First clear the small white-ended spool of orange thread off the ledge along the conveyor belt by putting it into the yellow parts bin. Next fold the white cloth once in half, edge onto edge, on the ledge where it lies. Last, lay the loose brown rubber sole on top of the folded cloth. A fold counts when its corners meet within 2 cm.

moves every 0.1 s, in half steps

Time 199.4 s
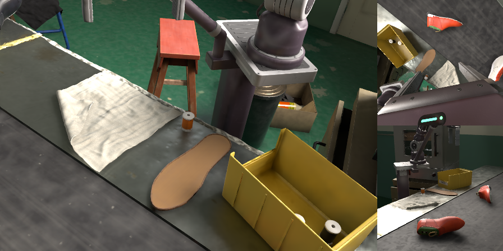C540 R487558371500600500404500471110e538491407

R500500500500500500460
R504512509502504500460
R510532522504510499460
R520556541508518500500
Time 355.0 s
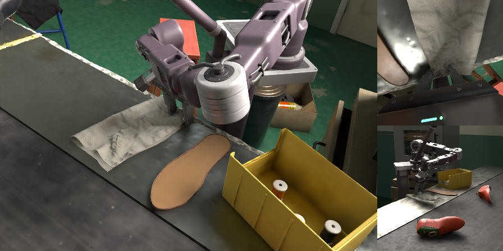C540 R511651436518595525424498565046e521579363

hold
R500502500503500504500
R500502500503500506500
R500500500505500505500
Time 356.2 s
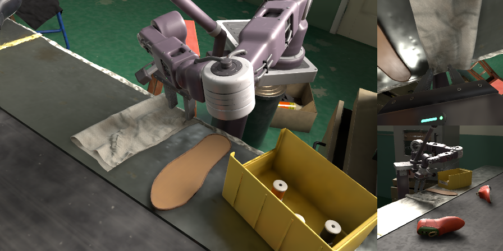C540 R511646436517595526424496565046e523576362

hold
R486494511498506498460
R472490524493514497460
R455492541488516502460
R445496551485512509500e394482573
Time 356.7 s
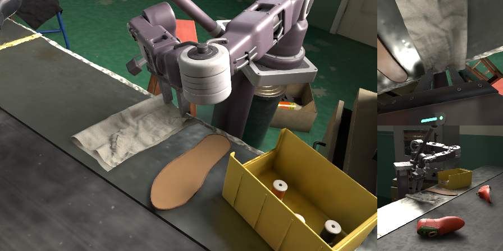C540 R507645440520596521429499571046e511573368

R440500558483506516500e398482583
R445504555483502517470e412486584
R461514540488500514500e444510559
R479522520494500509500e481550528
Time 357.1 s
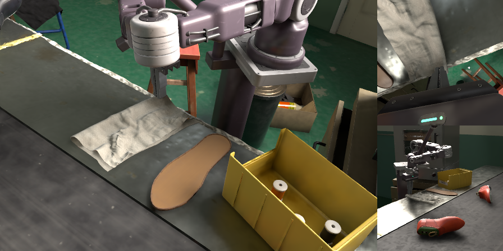C540 R496646450511599509431501573002e494571384

R495524505e503556504
R502522498
R505518493
R505514495
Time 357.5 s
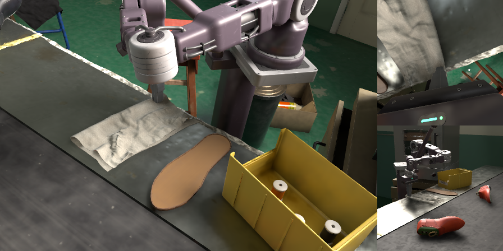C540 R496650450509599508431500573000e495579384

R504508497
hold
hold
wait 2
R500502500500500498510
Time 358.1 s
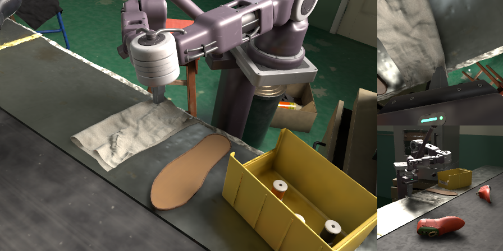C540 R496651450509599508431500573000e495580384

R500504500497500496522
R504504497499498496500
R507504493501494496534
R508504490503490495500
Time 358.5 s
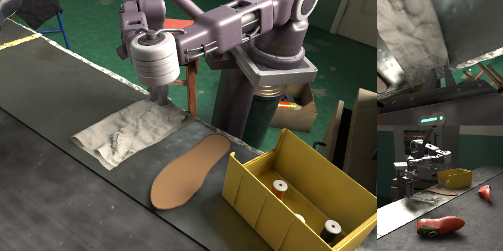C540 R497651450511599508431502572022e495580383

R511504492503490495513
R512504490504490497500
R513504491504490497512
R512504490505490495500
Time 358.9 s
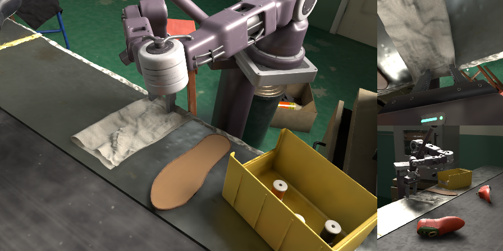C540 R499651448512599511426501567055e499581379

R513502491505490495512
R512502490503490495500
R513504491503490495512
R515502491503492495500
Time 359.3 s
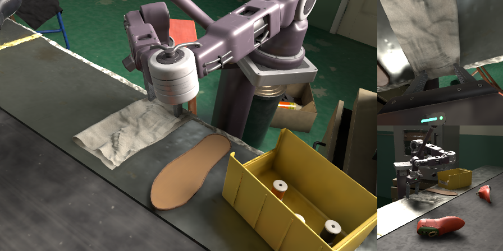C540 R501651446513598516421500562082e504582375

R515502493505492495510e525516483
R515502493505490495500
R513502495504490497504
R513504495504490497500
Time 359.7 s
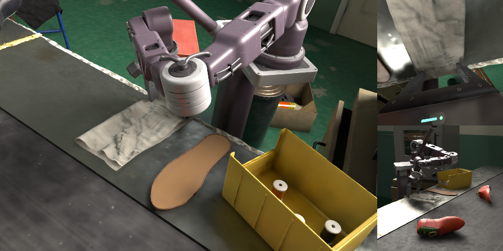C540 R504651445514597520418500557095e509584372

R513504495504492497500
R511502496504494497500
R507504497502496498500
hold
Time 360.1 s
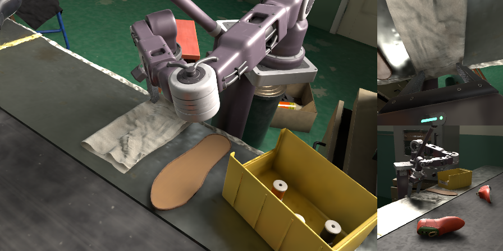C540 R506651444514596523415500553095e512585370

hold
R502504500
hold
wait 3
R497504496
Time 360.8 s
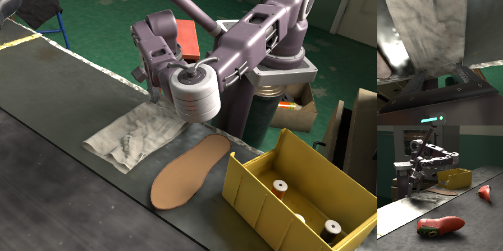C540 R506651444515596523415500553095e512585370

R493504493
R488504488
R485504485498502500500
R485504485
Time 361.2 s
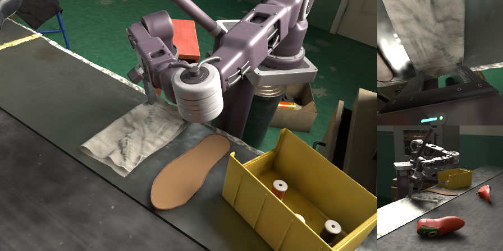C540 R503651442515596523415500553095e513584369

R485504485
R485504487498500500500
R488504488498500502500
R493502493501502508500
